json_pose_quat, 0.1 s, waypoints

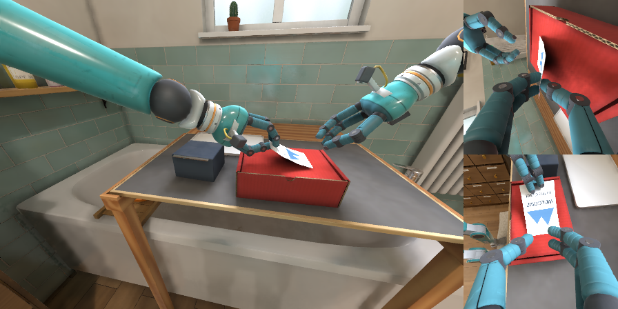R 542 -192 147, 11 68 -73, 99 -15 0, 22, tips 0 -20 146, 12 19 147, -12 19 147. L 552 -63 132, 33 -83 -45, 0 47 -88, 0, tips 0 7 145, 12 -6 147, -12 -8 146. Base. Head 4 27. Camera 199 6 279, 89 6 -46, 7 -100 0
{"right": {"position": [0.542, -0.192, 0.147], "rotation": [0.240, -0.705, -0.605, -0.282], "gripper": 0.022, "thumb": [0.000, -0.020, 0.146], "index": [0.012, 0.019, 0.147], "middle": [-0.012, 0.019, 0.147]}, "left": {"position": [0.552, -0.063, 0.132], "rotation": [0.141, -0.086, 0.846, -0.507], "gripper": 0.000, "thumb": [0.000, 0.007, 0.145], "index": [0.012, -0.006, 0.147], "middle": [-0.012, -0.008, 0.146]}, "base": [0.000, 0.000, 0.000], "head": [0.068, 0.476]}

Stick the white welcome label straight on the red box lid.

{"right": {"position": [0.542, -0.168, 0.140], "rotation": [0.247, -0.710, -0.593, -0.287], "middle": [-0.012, 0.019, 0.146]}, "left": {"position": [0.551, -0.062, 0.133], "thumb": [0.000, -0.002, 0.141], "index": [0.012, 0.001, 0.144], "middle": [-0.012, -0.002, 0.144]}, "head": [0.060, 0.482]}
